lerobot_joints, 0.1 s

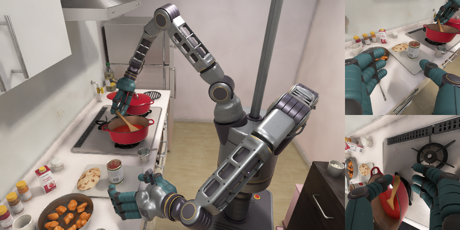R joints 89 17 -20 106 64 55 18, 69 -882 1020, 54 -22 -81, -84 -24 -50, 60, tips 0 -45 232, 37 43 235, 0 43 234, -37 43 235. L joints -19 75 3 61 55 67 -31, 660 -452 1047, -37 -86 -34, -92 40 0, 105, tips 0 68 232, 37 -65 234, 0 -65 234, -37 -65 235. Torso joints 118. Camera 1234 -70 1763, -82 -29 -49, -33 94 0
{"right_j1.pos": 89.0, "right_j2.pos": 17.2, "right_j3.pos": -19.8, "right_j4.pos": 105.9, "right_j5.pos": 64.1, "right_j6.pos": 54.9, "right_j7.pos": 18.5, "right_grip.pos": 30, "right_thumb_x.pos": 0.0, "right_thumb_y.pos": -45.3, "right_thumb_z.pos": 232.0, "right_index_x.pos": 36.8, "right_index_y.pos": 42.6, "right_index_z.pos": 234.8, "right_middle_x.pos": 0.0, "right_middle_y.pos": 42.8, "right_middle_z.pos": 234.5, "right_ring_x.pos": -36.8, "right_ring_y.pos": 42.7, "right_ring_z.pos": 234.9, "left_j1.pos": -19.5, "left_j2.pos": 75.1, "left_j3.pos": 3.2, "left_j4.pos": 61.0, "left_j5.pos": 54.8, "left_j6.pos": 66.8, "left_j7.pos": -31.5, "left_grip.pos": 52, "left_thumb_x.pos": 0.0, "left_thumb_y.pos": 68.4, "left_thumb_z.pos": 231.9, "left_index_x.pos": 36.8, "left_index_y.pos": -64.8, "left_index_z.pos": 234.4, "left_middle_x.pos": 0.0, "left_middle_y.pos": -64.8, "left_middle_z.pos": 234.5, "left_ring_x.pos": -36.8, "left_ring_y.pos": -64.9, "left_ring_z.pos": 234.7, "t1.pos": 118.0}

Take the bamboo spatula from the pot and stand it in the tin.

{"right_j1.pos": 91.4, "right_j2.pos": 22.6, "right_j3.pos": -19.7, "right_j4.pos": 97.3, "right_j5.pos": 59.6, "right_j6.pos": 67.2, "right_j7.pos": 20.9, "right_grip.pos": 30, "right_thumb_x.pos": 0.0, "right_thumb_y.pos": -45.4, "right_thumb_z.pos": 231.8, "right_index_x.pos": 36.9, "right_index_y.pos": 42.7, "right_index_z.pos": 234.8, "right_middle_x.pos": 0.0, "right_middle_y.pos": 42.9, "right_middle_z.pos": 234.4, "right_ring_x.pos": -36.9, "right_ring_y.pos": 42.8, "right_ring_z.pos": 234.8, "left_j1.pos": -19.5, "left_j2.pos": 75.1, "left_j3.pos": 3.2, "left_j4.pos": 60.9, "left_j5.pos": 54.8, "left_j6.pos": 66.9, "left_j7.pos": -31.4, "left_grip.pos": 52, "left_thumb_x.pos": 0.0, "left_thumb_y.pos": 67.9, "left_thumb_z.pos": 231.9, "left_index_x.pos": 36.9, "left_index_y.pos": -65.4, "left_index_z.pos": 234.4, "left_middle_x.pos": 0.0, "left_middle_y.pos": -65.2, "left_middle_z.pos": 234.5, "left_ring_x.pos": -36.9, "left_ring_y.pos": -65.1, "left_ring_z.pos": 234.7, "t1.pos": 118.0}
